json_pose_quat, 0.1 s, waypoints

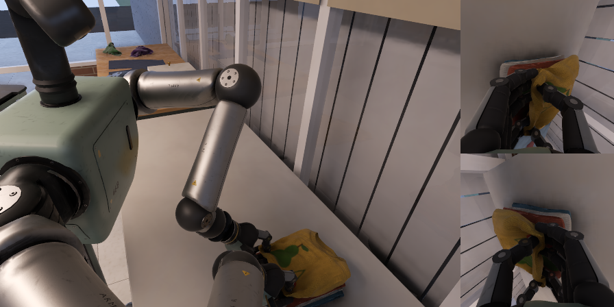R 506 -97 86, 58 30 -76, -72 -25 -65, 3, tips 0 -5 143, 23 6 144, 0 16 147, -23 6 144. L 464 14 88, 62 22 -75, 67 34 66, 5, tips 0 7 143, 23 -8 145, 0 -15 147, -23 -9 145. Base. Camera 358 -500 754, 1 83 -55, 100 -1 1
{"right": {"position": [0.506, -0.097, 0.086], "rotation": [0.307, -0.773, 0.530, -0.167], "gripper": 0.003, "thumb": [0.000, -0.005, 0.143], "index": [0.023, 0.006, 0.144], "middle": [0.000, 0.016, 0.147], "ring": [-0.023, 0.006, 0.144]}, "left": {"position": [0.464, 0.014, 0.088], "rotation": [0.218, 0.501, 0.790, 0.277], "gripper": 0.005, "thumb": [0.000, 0.007, 0.143], "index": [0.023, -0.008, 0.145], "middle": [0.000, -0.015, 0.147], "ring": [-0.023, -0.009, 0.145]}, "base": [0.000, 0.000, 0.000]}

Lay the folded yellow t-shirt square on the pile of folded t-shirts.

{"right": {"position": [0.505, -0.098, 0.086], "gripper": 0.000, "thumb": [0.000, 0.004, 0.138], "index": [0.023, 0.005, 0.144], "middle": [0.000, 0.004, 0.143], "ring": [-0.023, 0.004, 0.144]}, "left": {"position": [0.463, 0.014, 0.087], "rotation": [0.214, 0.501, 0.792, 0.273], "gripper": 0.000, "thumb": [0.000, -0.003, 0.138], "index": [0.023, -0.005, 0.144], "middle": [0.000, -0.006, 0.144], "ring": [-0.023, -0.005, 0.144]}}
